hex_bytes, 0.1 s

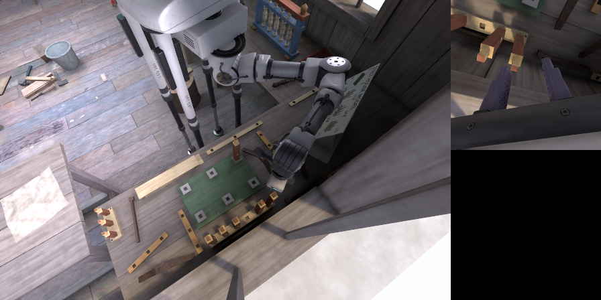R 129 689 206, 0 100 1, 45 -1 89, 42. Base. Camera 956, -6 90 43, 100 6 0

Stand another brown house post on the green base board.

80473D82F7FC7FD9729DA800800800
